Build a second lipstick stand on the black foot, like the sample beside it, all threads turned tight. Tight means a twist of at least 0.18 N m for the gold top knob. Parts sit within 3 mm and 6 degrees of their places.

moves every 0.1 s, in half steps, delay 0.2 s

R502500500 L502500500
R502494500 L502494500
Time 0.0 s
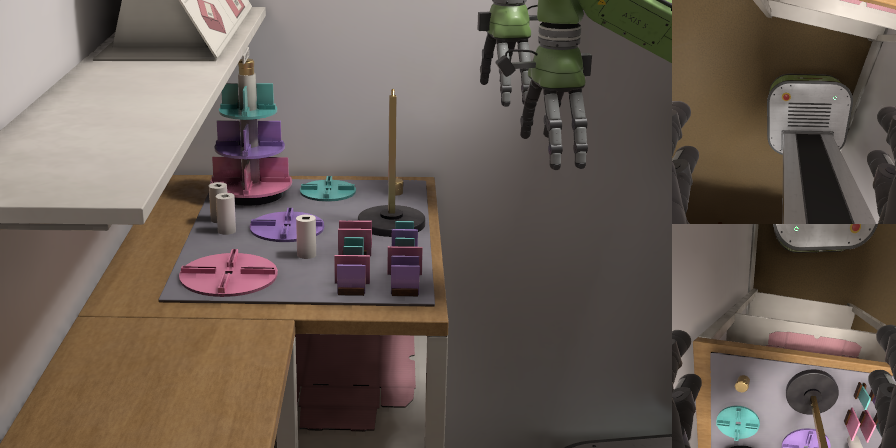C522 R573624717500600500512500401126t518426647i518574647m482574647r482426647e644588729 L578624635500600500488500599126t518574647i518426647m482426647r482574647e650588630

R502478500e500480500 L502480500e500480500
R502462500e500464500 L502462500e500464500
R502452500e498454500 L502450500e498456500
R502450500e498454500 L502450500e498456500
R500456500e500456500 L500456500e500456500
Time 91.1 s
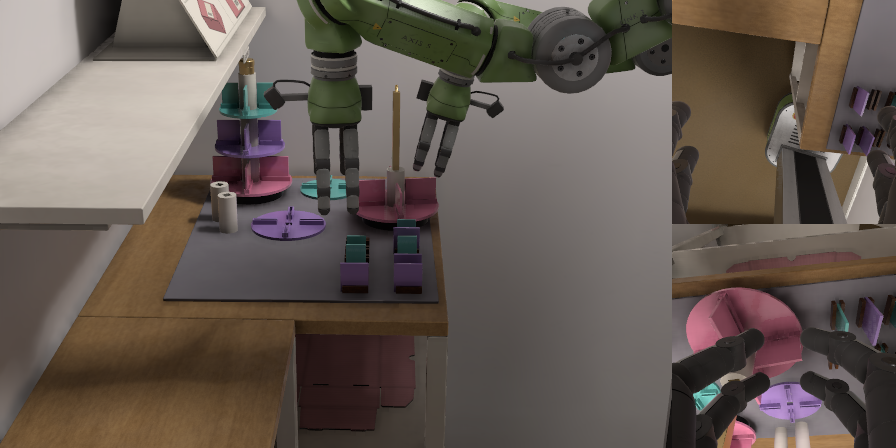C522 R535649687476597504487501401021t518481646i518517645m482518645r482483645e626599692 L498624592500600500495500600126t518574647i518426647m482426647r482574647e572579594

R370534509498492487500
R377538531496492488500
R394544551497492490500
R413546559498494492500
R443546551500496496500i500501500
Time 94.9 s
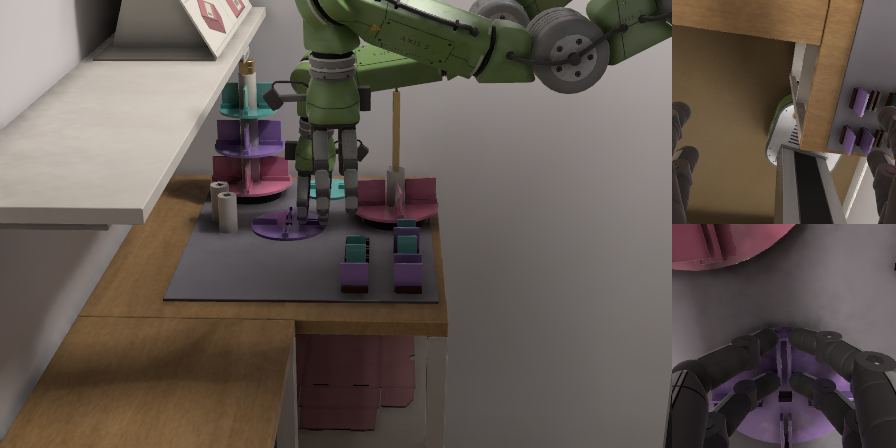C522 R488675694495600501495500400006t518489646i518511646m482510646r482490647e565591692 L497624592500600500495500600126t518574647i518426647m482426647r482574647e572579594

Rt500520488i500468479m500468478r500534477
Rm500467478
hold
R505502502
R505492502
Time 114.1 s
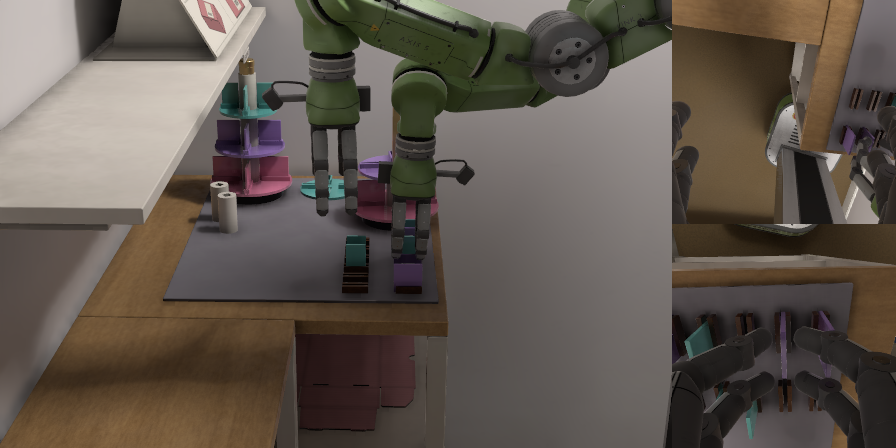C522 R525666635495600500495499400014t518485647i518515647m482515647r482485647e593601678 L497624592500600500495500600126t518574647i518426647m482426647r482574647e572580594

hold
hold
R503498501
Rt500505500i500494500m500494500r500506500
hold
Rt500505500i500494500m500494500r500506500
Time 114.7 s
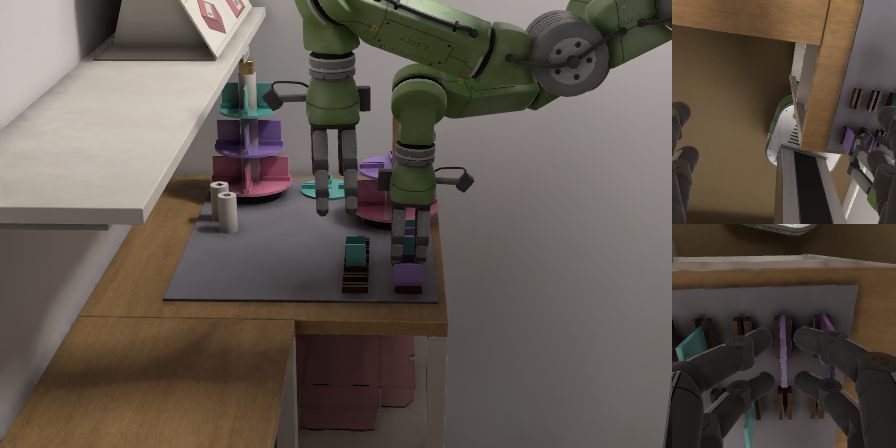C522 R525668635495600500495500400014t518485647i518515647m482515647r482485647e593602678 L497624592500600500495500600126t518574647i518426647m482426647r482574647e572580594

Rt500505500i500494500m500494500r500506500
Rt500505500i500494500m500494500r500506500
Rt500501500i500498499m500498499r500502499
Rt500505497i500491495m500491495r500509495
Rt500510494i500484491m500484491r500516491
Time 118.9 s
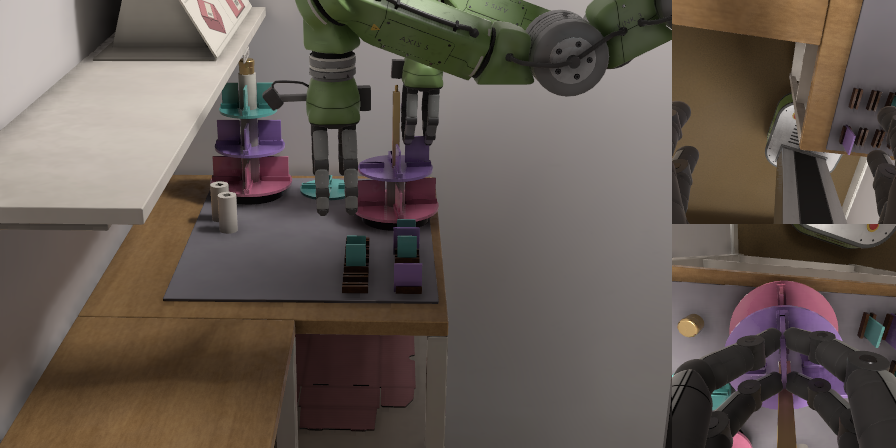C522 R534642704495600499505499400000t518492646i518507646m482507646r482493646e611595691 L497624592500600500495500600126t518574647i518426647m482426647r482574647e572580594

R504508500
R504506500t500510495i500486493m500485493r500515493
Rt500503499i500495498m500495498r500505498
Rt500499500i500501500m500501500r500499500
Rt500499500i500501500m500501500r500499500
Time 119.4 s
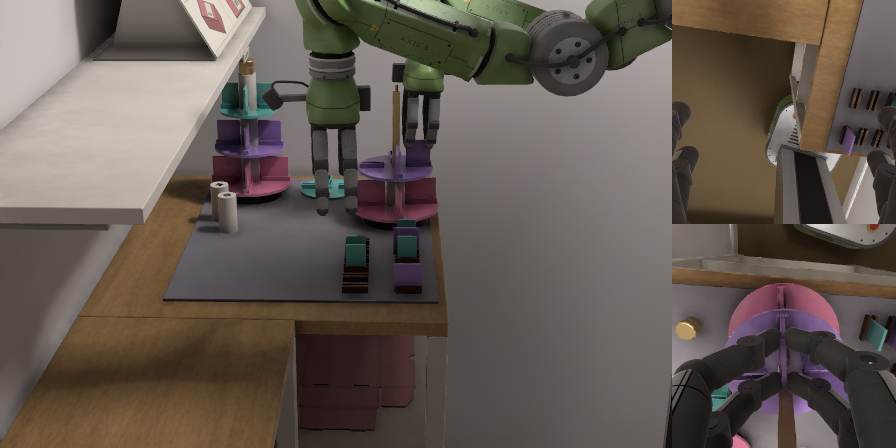C522 R534644704495600499505499400000t518492646i518507646m482507646r482493646e612596691 L497624592500600500495500600126t518574647i518426647m482426647r482574647e572580594

Rt500498500i500502500m500502500r500498500
Rt500498500i500502500m500502500r500498500
Rt500495500i500506500m500506500r500494500
Rr500495500
hold
hold
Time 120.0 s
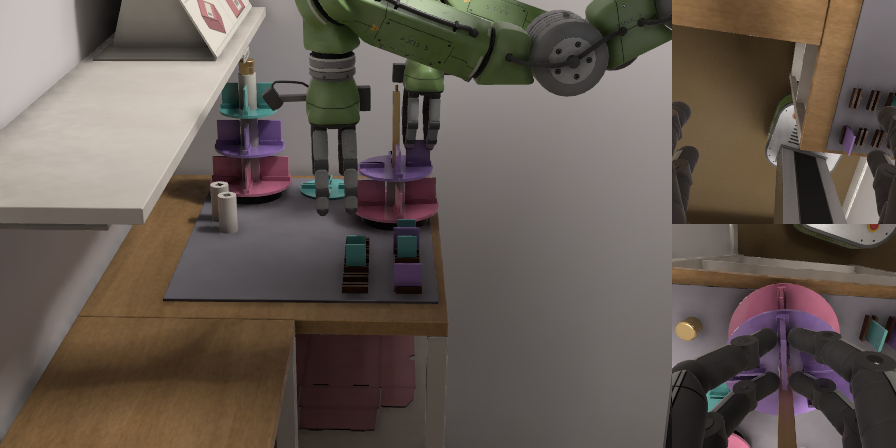C522 R534644704495600499505499400011t518486646i518513647m482513647r482487647e612596691 L497624592500600500495500600126t518574647i518426647m482426647r482574647e572580594

Rt500499500
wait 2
R500484500
R504468498
R513460487500502500500
R526464471500504500500
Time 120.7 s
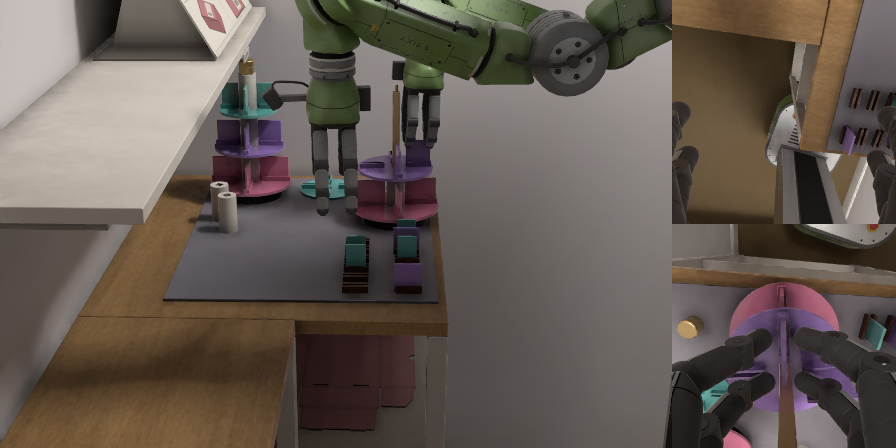C522 R534641704495600499505499400014t518485646i518515647m482515647r482485647e611595691 L497624592500600500495500600126t518574647i518426647m482426647r482574647e572580594

R533478441500508500500
R531496410500510500500
R516512389500508500500
R499522377500506500500e489512505
R481530373e463510498
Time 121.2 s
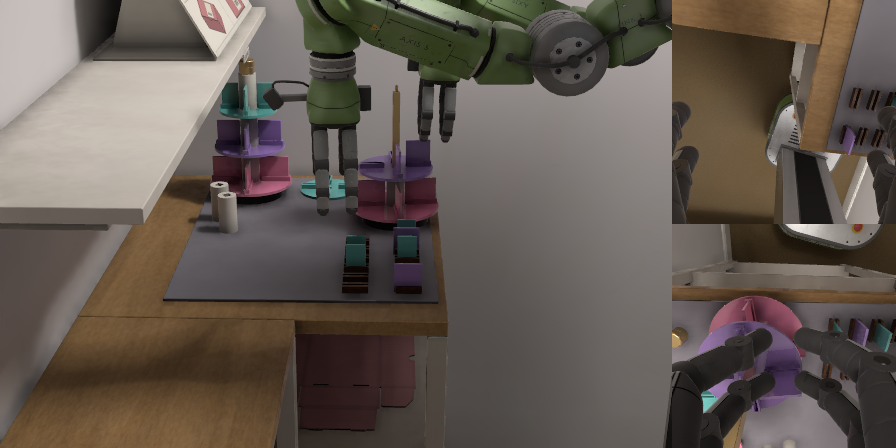C522 R540637686495600500499500400014t518485646i518515647m482515647r482485647e618595691 L497624592500600500495500600126t518574647i518426647m482426647r482574647e572580594

R473534375497504499500e448516486 Le500500500
R465538377
R461540378
R462542380498502501500
R466546383
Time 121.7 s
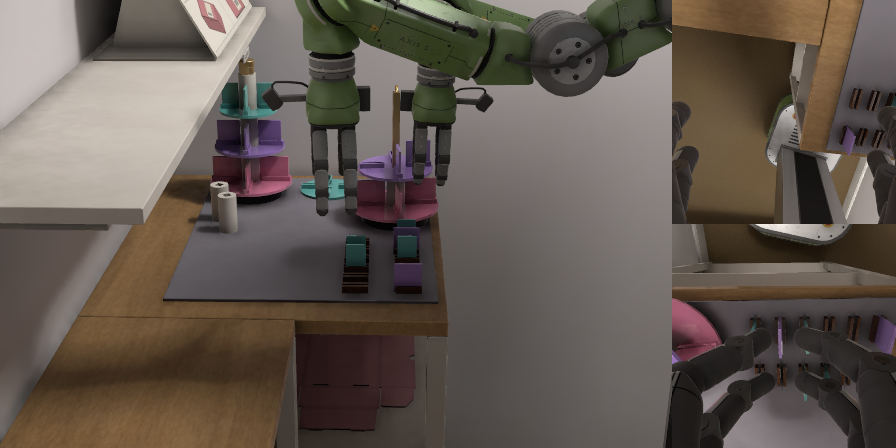C522 R533646654495600501496501400014t518485646i518515647m482515647r482485647e604599686 L497624592500600500495500600126t518574647i518426647m482426647r482574647e572580594

R470552392
R476554407
R485548434
R491540460496502502500
R498524483
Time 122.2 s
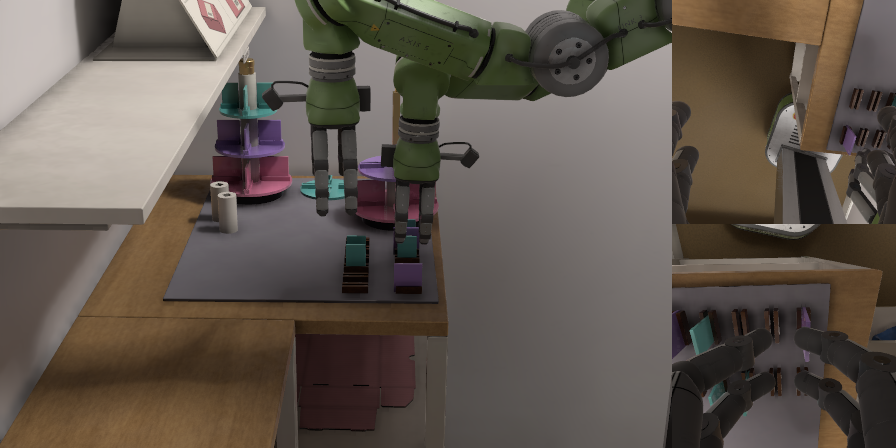C522 R526658630496600501495501400014t518485646i518515647m482515647r482485647e592600676 L497624592500600500495500600126t518574647i518426647m482426647r482574647e572580594

R500508496498500501500
hold
hold
hold
hold
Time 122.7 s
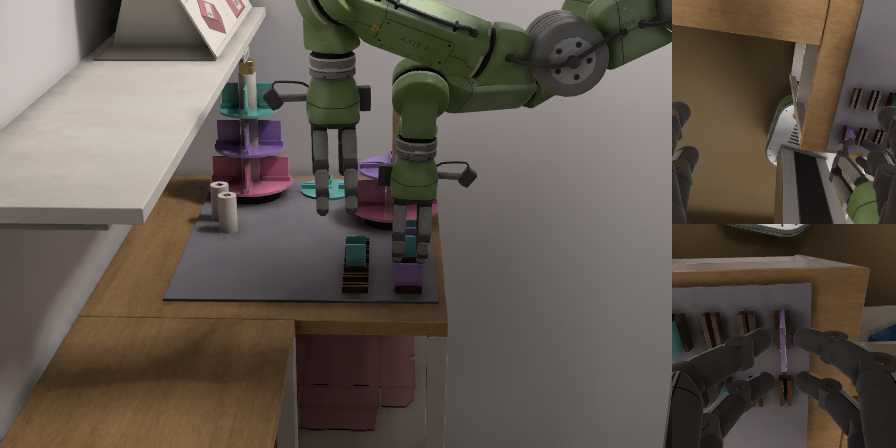C522 R525663626495600500495500400014t518485646i518515647m482515647r482485647e590600673 L497624592500600500495500600126t518574647i518426647m482426647r482574647e572580594

hold
R502500504
hold
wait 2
R503510501
R503520501
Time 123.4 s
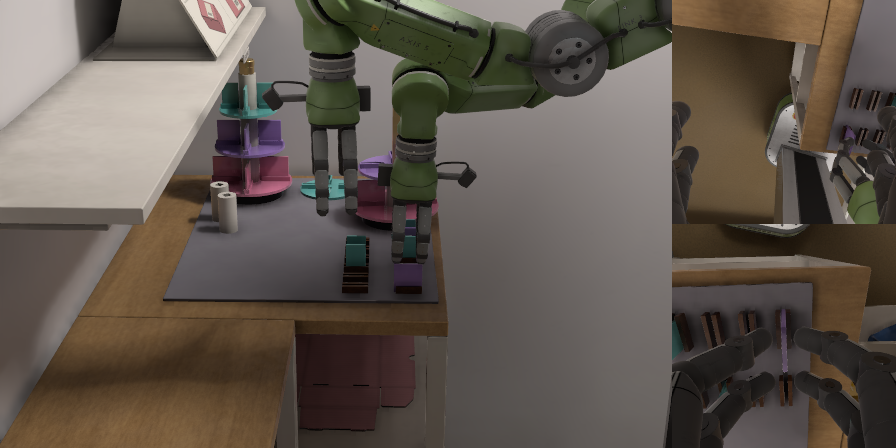C522 R525663627495600500495500400014t518485646i518515647m482515647r482485647e590600673 L497624592500600500495500600126t518574647i518426647m482426647r482574647e572580594

R503524501
R503520501
R503512501
hold
hold
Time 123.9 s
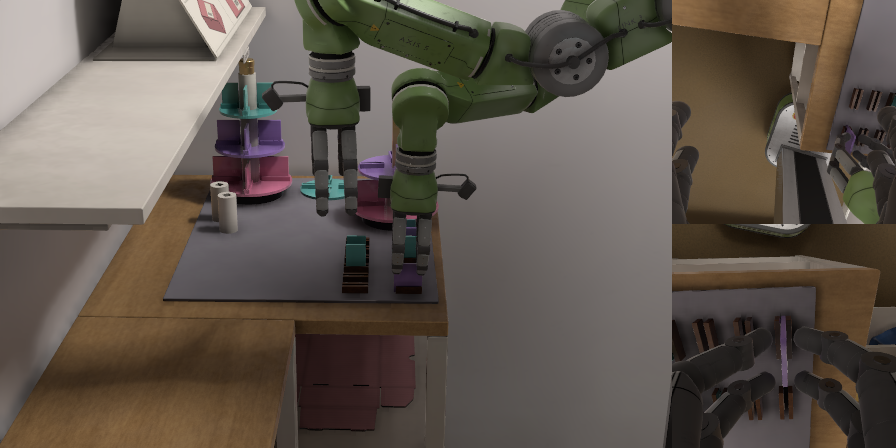C522 R525668626495600500495500400014t518485646i518515647m482515647r482485647e590601673 L497624592500600500495500600126t518574647i518426647m482426647r482574647e572580594

Rt500503500i500497500m500497500r500503500
Rt500505500i500495500m500495500r500505500
Ri500495500m500495500r500505500
Rt500505500i500495500m500494500r500505500
Rt500505500i500495500m500494500r500505500
Rt500505500i500495500m500494500r500505500
Rt500502499i500496498m500496498r500504498
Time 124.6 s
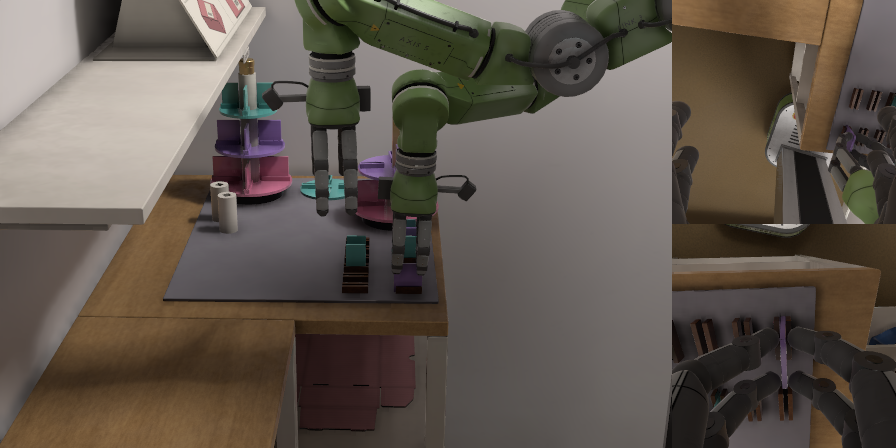C522 R525668626495600500495500400003t518491647i518510647m482510647r482490647e590601673 L497624592500600500495500600126t518574647i518426647m482426647r482574647e572580594

Rt500507496i500489494m500489494r500511494
Rt500511494i500482491m500482490r500518491
Rt500513493i500481490m500480489r500520490
Rm500481490r500519490
hold
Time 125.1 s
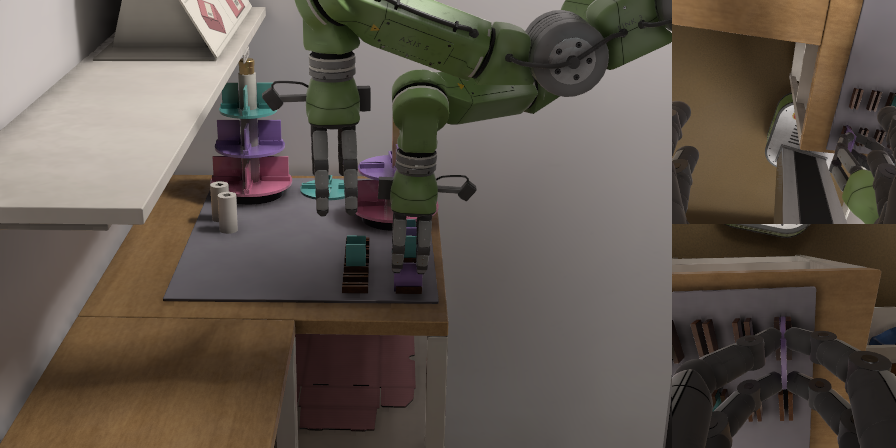C522 R525668626495600500495500400000t518492646i518507646m482507646r482493646e590601673 L497624592500600500495500600126t518574647i518426647m482426647r482574647e572580594

hold
R503488501
R502476504
R499464507
R496456513500496500500
R488444533500486500500
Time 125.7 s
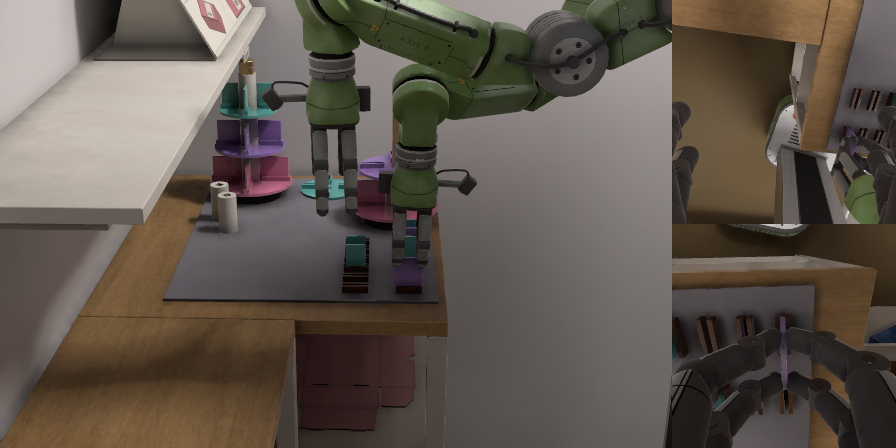C522 R525664627495600500495500400000t518493646i518507646m482507646r482493646e590600673 L497624592500600500495500600126t518574647i518426647m482426647r482574647e572580594

R478434558500476500500
R466430584500466500500
R460432603500458500500
R459438615500456500500
R459444619502454499500
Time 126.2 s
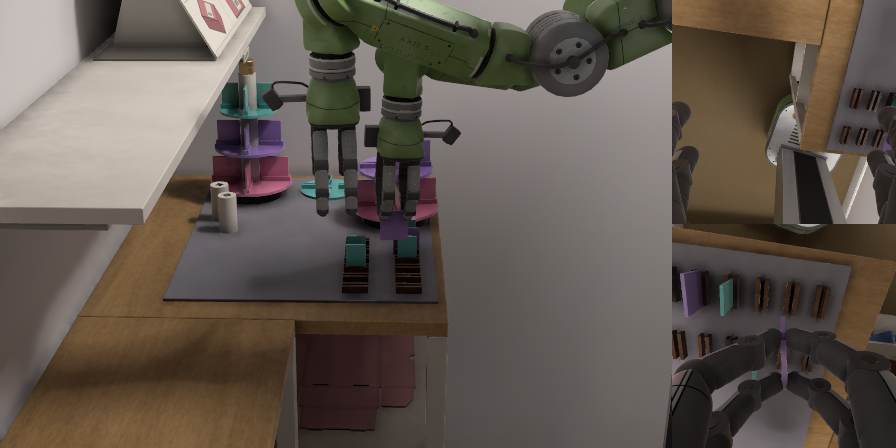C522 R518648643495600498519499402000t518493646i518507646m482507646r482493646e589597679 L497624592500600500495500600126t518574647i518426647m482426647r482574647e572580594

R461450623502454499500
R464454624502454499500
R470458627503452501500
R473460630503450501500e477460534
R479464632502446499500
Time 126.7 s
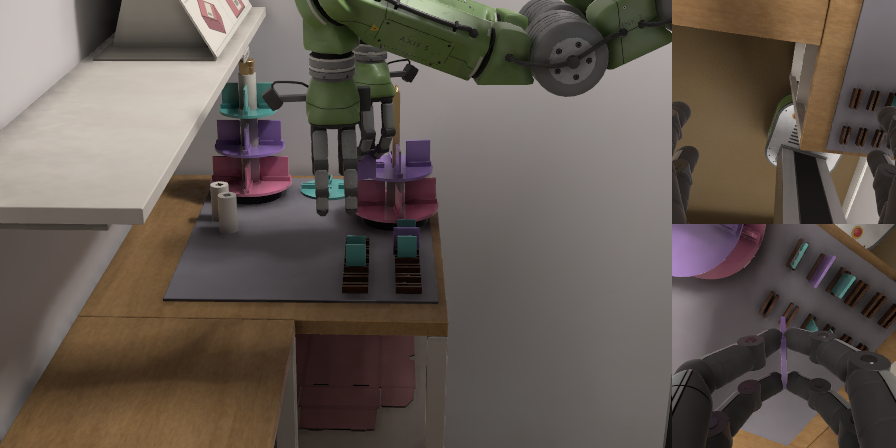C522 R509636671496600496553499415000t518493646i518507646m482507646r482493646e586592685 L497624592500600500495500600126t518574647i518426647m482426647r482574647e572580594

R486468632501444502500
R501478631501438502500
R517484623503432501500
R538498597502434499500
R554512567502438499500
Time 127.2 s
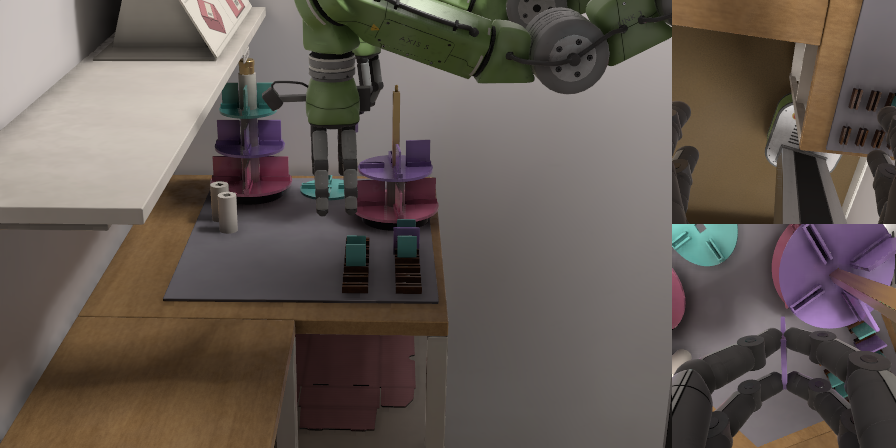C522 R506628708499600495591499458000t518493646i518507646m482507646r482493646e581581697 L497624592500600500495500600126t518574647i518426647m482426647r482574647e572579594

R570528528503444501500
R576540500503450501500
R561544483502466499500
R538538478502482499500
R518524487502492499500
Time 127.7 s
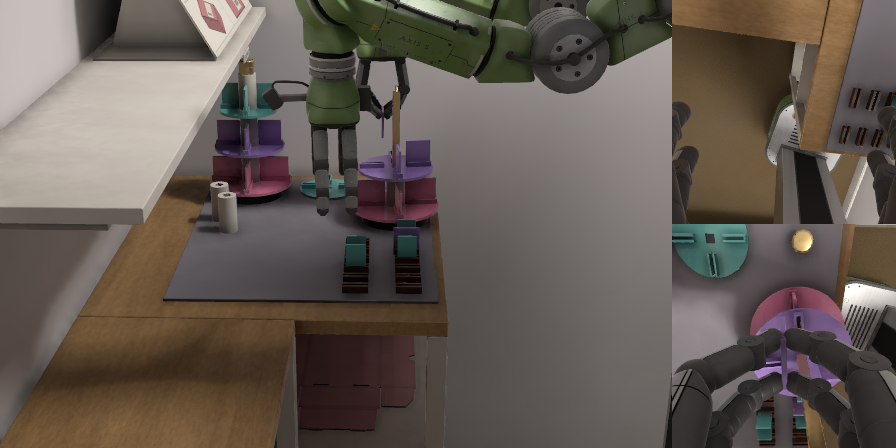C522 R522635716501600495600499503000t518493646i518507646m482507646r482493646e594584696 L497624592500600500495500600126t518574647i518426647m482426647r482574647e572579594

R506510495
hold
hold
hold
hold
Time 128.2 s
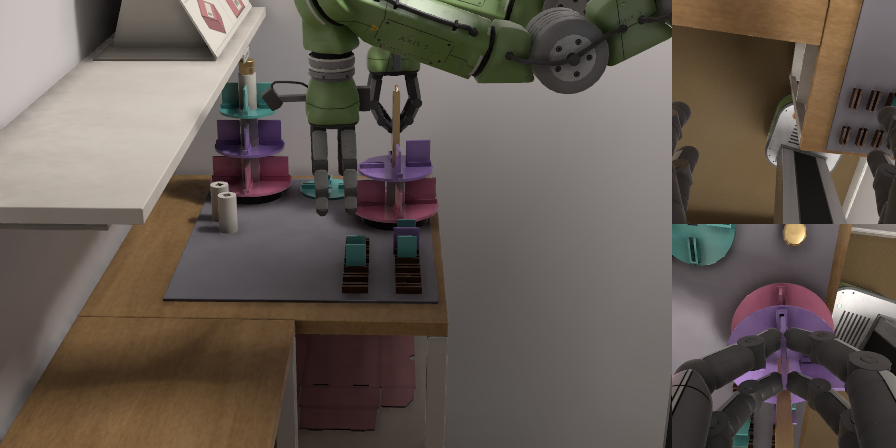C522 R524639714501600496600499507000t518493646i518507646m482507646r482493646e597585695 L497624592500600500495500600126t518574647i518426647m482426647r482574647e572579594

hold
R504498498
hold
hold
hold
R497500499502500499500
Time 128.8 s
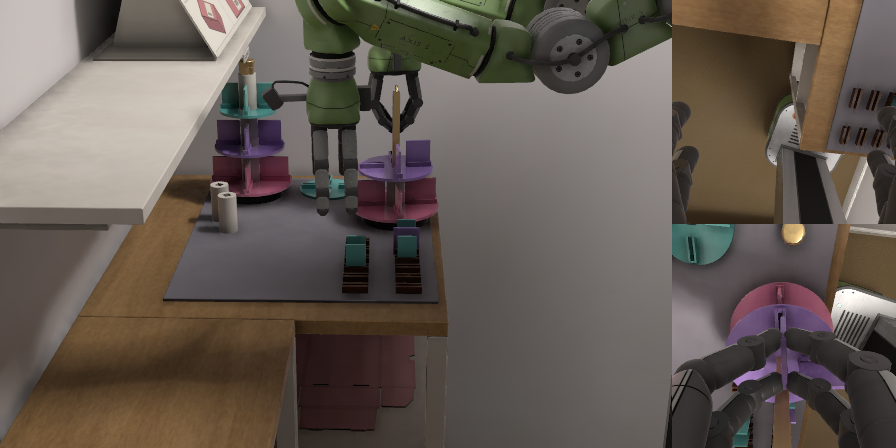C522 R524639714501600496600499507000t518493646i518507646m482507646r482493646e597585695 L497624592500600500495500600126t518574647i518426647m482426647r482574647e572579594

R495500498
hold
hold
hold
R504504498503500501500
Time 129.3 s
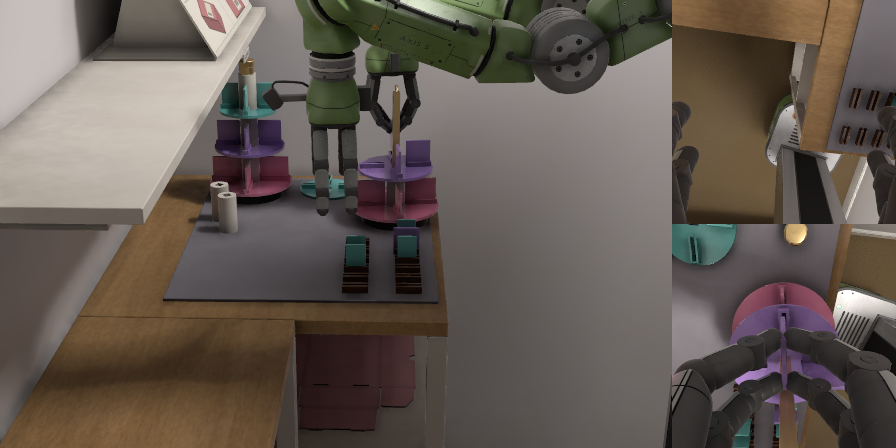C522 R523639713502600497600498507000t518493646i518507646m482507646r482493646e596585695 L497624592500600500495500600126t518574647i518426647m482426647r482574647e572579594

R504512496
R504516496
R504516498
R502510499
hold
hold
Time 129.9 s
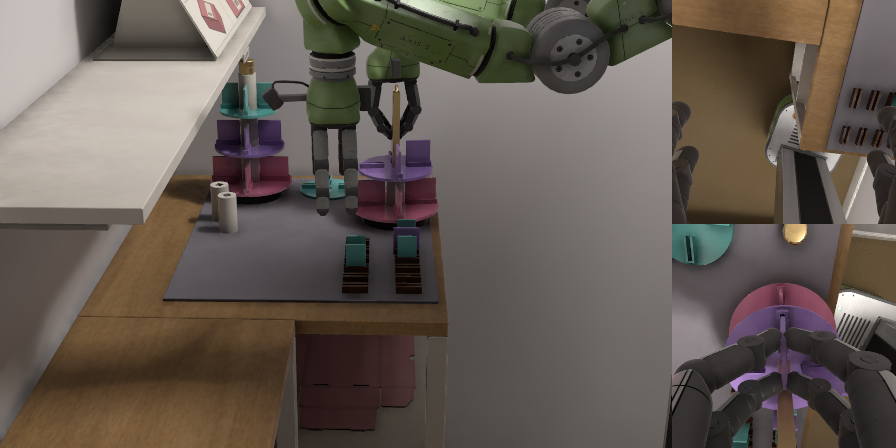C522 R524642713502600498600498507000t518493646i518507646m482507646r482493646e597587695 L497624592500600500495500600126t518574647i518426647m482426647r482574647e572579594

hold
R503502501
R501506502
R501508502
R501506502t500509495i500486493m500486493r500514493
R503504501t500503499i500495498m500495498r500505498
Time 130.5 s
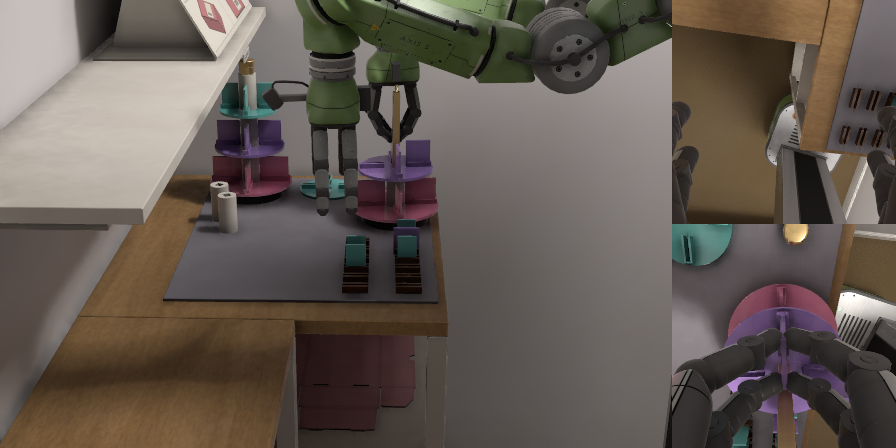C522 R523643713502600498600498507000t518493646i518507646m482507646r482493646e597587695 L497624592500600500495500600126t518574647i518426647m482426647r482574647e572579594

Rt500499500i500501500m500501500r500499500
Rt500499500m500501500r500499500
Rt500498500i500502500m500502500r500498500
Rt500498500i500502500m500502500r500498500
Rt500495500i500506500m500506500r500495500
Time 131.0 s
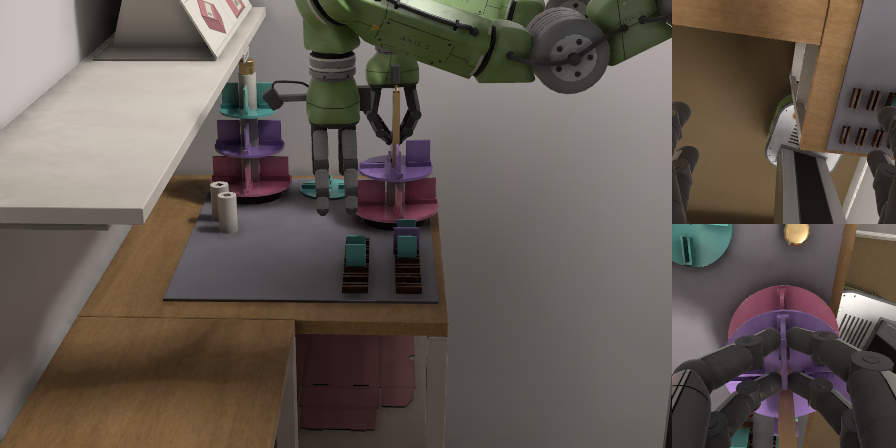C522 R523644713502600498600499507002t518491646i518509646m482509647r482491646e597587695 L497624592500600500495500600126t518574647i518426647m482426647r482574647e572579594

Ri500505500m500505500r500495500
hold
hold
Rt500499500
hold
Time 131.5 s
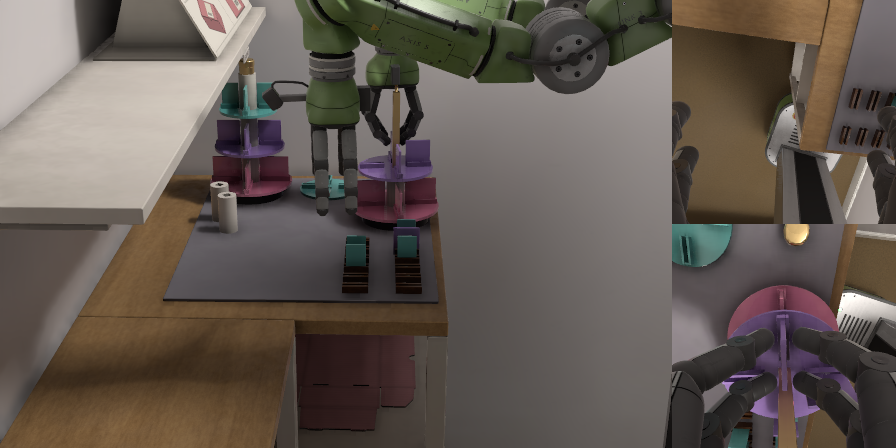C522 R523644713502600498600498507013t518485646i518515646m482515647r482485646e597587695 L497624592500600500495500600126t518574647i518426647m482426647r482574647e572579594

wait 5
R501482502
R499466503500496500500
R487460506500486500500
R474466511498472501500
R452478506497452499500
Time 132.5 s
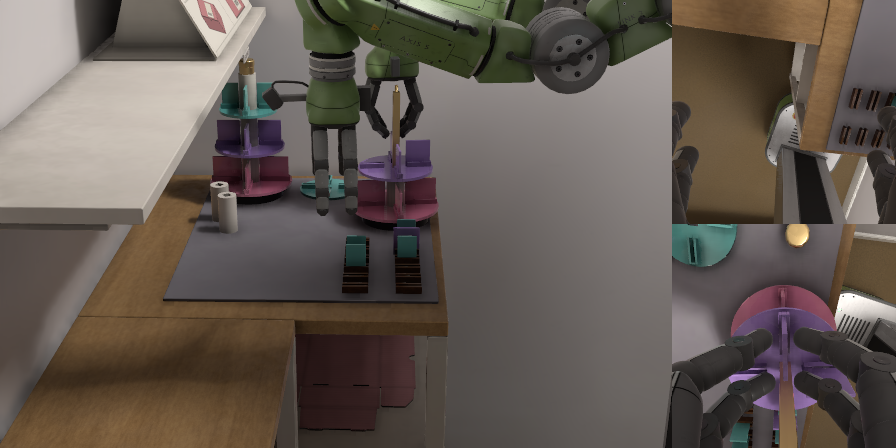C522 R522639714502600498599498511014t518485646i518515646m482515647r482485646e595585695 L497624592500600500495500600126t518574647i518426647m482426647r482574647e572579594

R436492494497434499500
R434504466497426499500
R443512439496422500500
R464522406497422499500
R489530385498426501500
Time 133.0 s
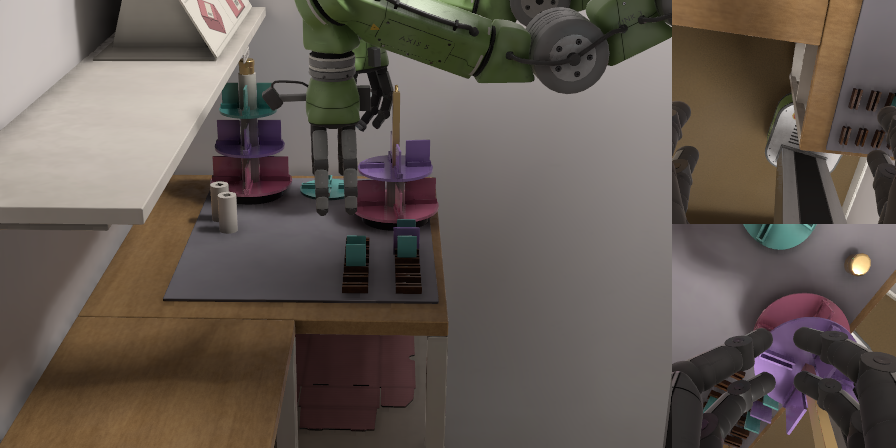C522 R507638708505600497578498563014t518485646i518515646m482515647r482485646e580580696 L497624592500600500495500600126t518574647i518426647m482426647r482574647e572579594

R516538376499436503500
R537542378499444503500
R555548387498448501500
R566550400496454502500
R570556418496462502500
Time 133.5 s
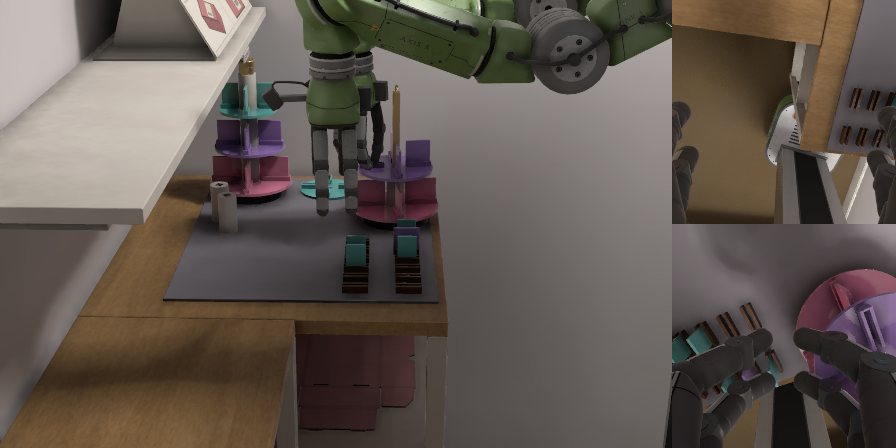C522 R511648678506600500530498595014t518485646i518515646m482515647r482485646e584583687 L497624592500600500495500600126t518574647i518426647m482426647r482574647e572579594

R567558437498468501500
R552554461498478501500
R534544478498488501500
R516526492498494501500
hold
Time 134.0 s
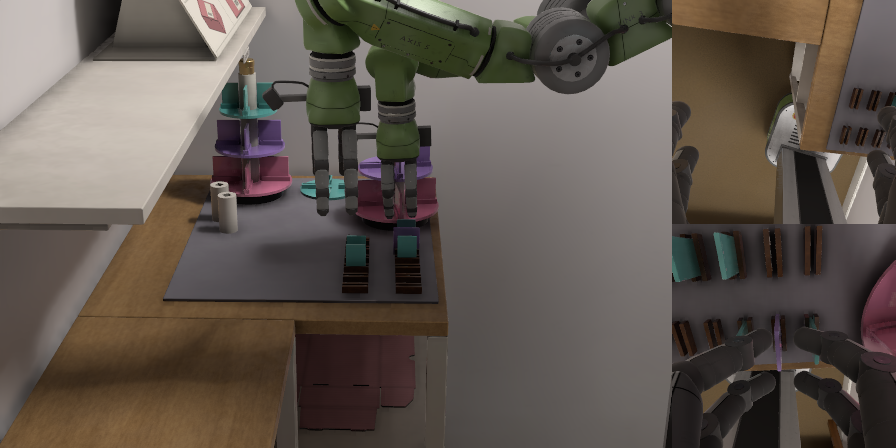C522 R525661663505600501506499600014t518485646i518515646m482515647r482485646e595589685 L497624592500600500495500600126t518574647i518426647m482426647r482574647e572579594

hold
R503498501
R503500501
R504510498
R504520498
R502524499498500501500
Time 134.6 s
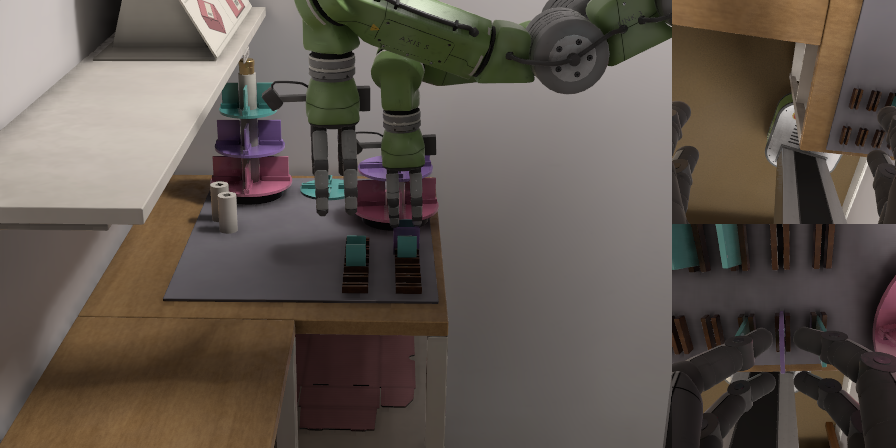C522 R526663663505600500504500600014t518485646i518515646m482515647r482485646e596590685 L497624592500600500495500600126t518574647i518426647m482426647r482574647e572579594

R502522499
R502512499
R503504501500500500500
hold
Rt500502500i500498500m500497500r500502500
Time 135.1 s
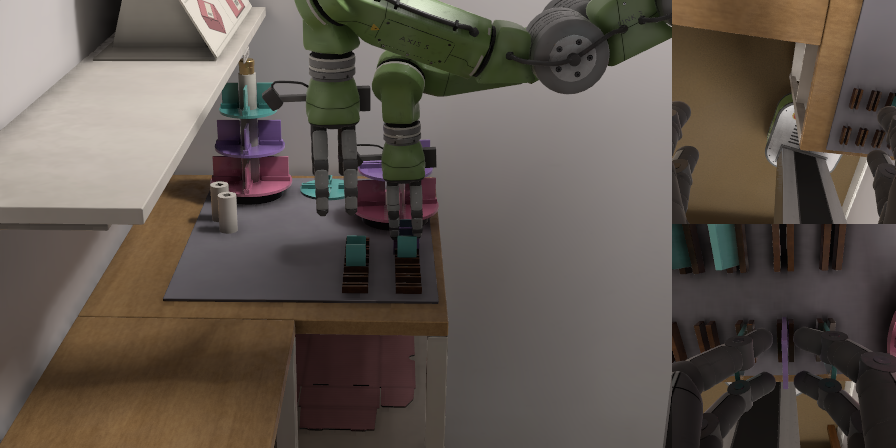C522 R526668662505600499504500600014t518485646i518515646m482515647r482485646e596591685 L497624592500600500495500600126t518574647i518426647m482426647r482574647e572579594

Rt500504500i500495500m500495500r500504500
Rm500495500r500504500
Rt500504500i500495500m500495500r500505500
Rt500504500i500495500m500495500r500505500
Rt500504500i500495500m500495500r500505500
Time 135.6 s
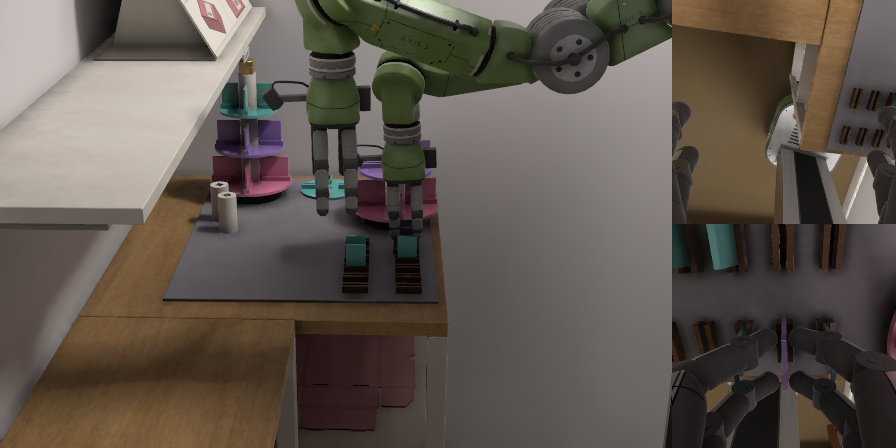C522 R526668662505600499504500600006t518489646i518511647m482511647r482489646e596591685 L497624592500600500495500600126t518574647i518426647m482426647r482574647e572579594

Rt500504500i500495500m500499500r500501500
Rt500504498i500493497m500493496r500507497
Rt500508495i500486492m500485492r500514492
Rt500513493i500480488m500479489r500520489
Ri500482490m500481490r500519490
Rt500512494r500518491
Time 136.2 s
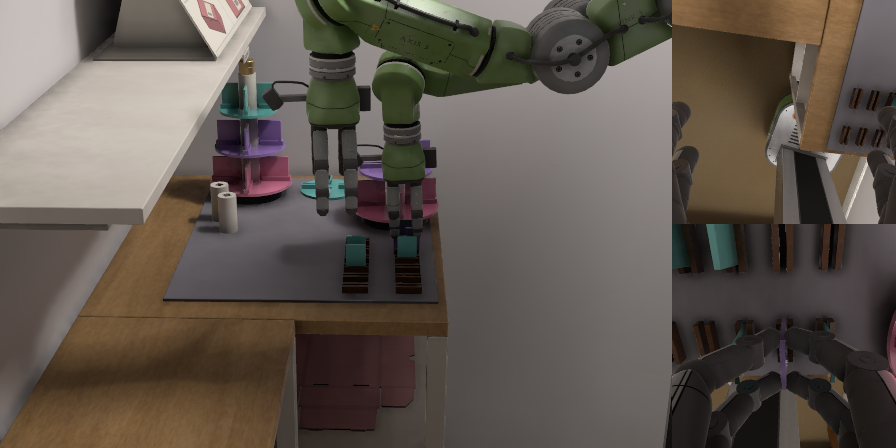C522 R526668662505600500504500600000t518491646i518507647m482507646r482492646e596591685 L497624592500600500495500600126t518574647i518426647m482426647r482574647e572579594

hold
Rm500482491
hold
R501496502
R501486502
R503476501
R501466502
